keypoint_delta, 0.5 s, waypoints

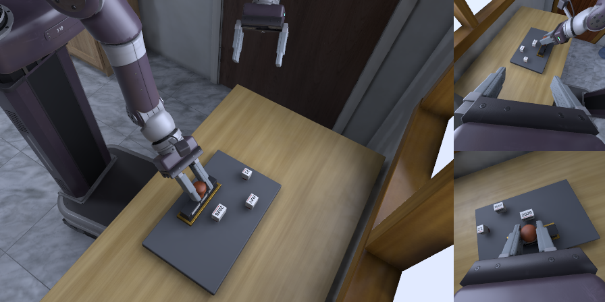R -18 680 358, 53 71 -47, -66 0 -75, 30. L 106 519 633, -11 61 -78, -95 16 26, 94. Base. Camera 1546, 5 82 57, 100 -6 0

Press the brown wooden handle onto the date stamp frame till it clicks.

R500507500479501477519502522 L500500500
